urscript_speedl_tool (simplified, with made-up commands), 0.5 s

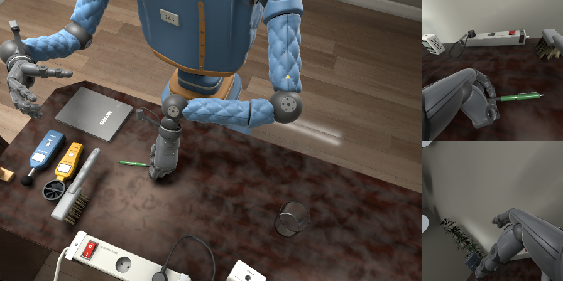R -349 557 455, 95 -4 -31, -31 -24 -92, 96, tips 17 -13 122, 29 106 124, 6 107 125, -18 107 121. L -152 865 399, -42 91 4, -19 -13 97, 0, tips 18 -33 107, 25 -54 108, 6 -44 74, -13 -40 65. Camera 1613, 3 87 50, 100 -3 0

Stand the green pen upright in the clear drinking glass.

right: speedl(in_tool([-0.001, -0.001, 0.000, 0.00, 0.00, 0.00]), a=5)
right: rq_move(0)
right: set_thumb([0.000, 0.000, 0.000])
right: set_index([0.000, 0.000, 0.000])
right: set_middle([0.000, 0.000, 0.000])
right: set_ring([0.000, 0.000, 0.000])
left: speedl(in_tool([0.020, 0.006, -0.048, 0.01, -0.02, 0.00]), a=5)
left: rq_move(255)
left: set_thumb([-0.001, 0.002, 0.003])
left: set_index([0.000, -0.002, 0.003])
left: set_middle([0.000, 0.000, -0.008])
left: set_ring([0.000, -0.001, -0.008])
